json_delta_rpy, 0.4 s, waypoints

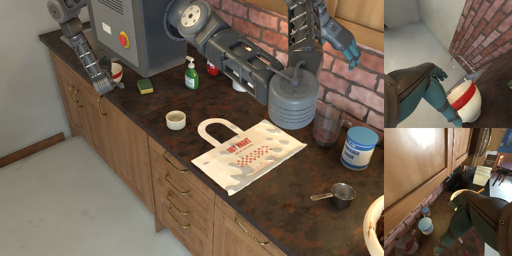R 406 -429 537, 47 18 -87, 17 -98 -12, 96, tips 15 -12 123, 21 106 124, 4 106 125, -13 107 122. L 141 601 126, 30 67 -68, -39 -56 -73, 96, tips 15 12 123, 21 -106 124, 4 -106 125, -13 -106 122. Base. Camera -556 -956 1049, 49 62 -61, 78 -63 -1

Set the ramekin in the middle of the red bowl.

{"right": {"position": {"x": -0.1, "y": -0.2, "z": 0.1}}, "left": {"position": {"x": 16.4, "y": -101.8, "z": 29.1}, "rotation": {"roll": 0.9, "pitch": 11.0, "yaw": -19.5}, "thumb": {"thumb_x": 0.3, "thumb_y": -0.7, "thumb_z": 0.8}, "index": {"index_x": -0.1, "index_y": -0.3, "index_z": 0.8}, "middle": {"middle_x": 0.6, "middle_y": 0.6, "middle_z": 0.2}, "ring": {"ring_x": 0.1, "ring_y": -0.2, "ring_z": 0.0}}, "base": {"forward": 0.0, "left": 0.2, "turn_left": 0.0}}
